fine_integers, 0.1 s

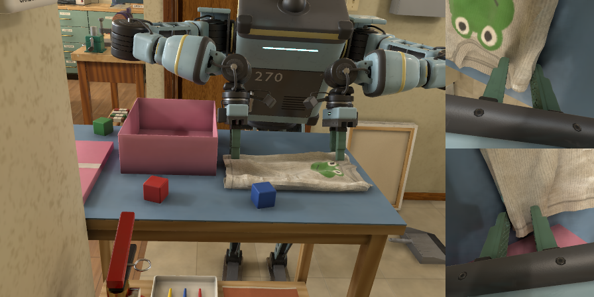R 513 -162 26, 37 4 -93, 93 8 37, 28. L 486 103 25, 37 4 -93, -92 -8 -38, 28. Base. Camera 1342 -193 434, -90 0 -43, -3 100 5
51261,-16178,2556,19378,21069,4072,2843,48624,10292,2513,-20841,19155,-3654,2829,0,0,0

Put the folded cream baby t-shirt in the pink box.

51085,-16220,3163,19458,21165,3875,2974,48523,10371,3020,-20963,19259,-3530,2955,-15,-13,0
